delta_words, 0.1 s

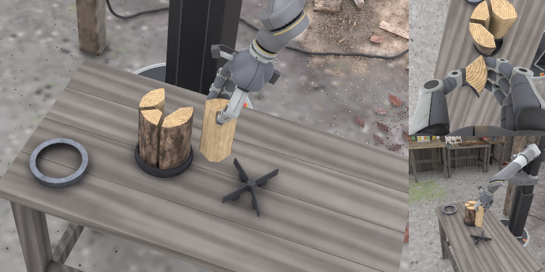R 138 1124 1066, -36 93 -7, 10 11 99, 41, tips 0 -33 175, 30 25 178, 0 32 178, -30 27 178. Camera 1369, 6 75 65, 100 -8 0

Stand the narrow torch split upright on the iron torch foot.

R right 2 down 2 away 49 cw 12 close 15t500528490i500484495m500484496r500485495
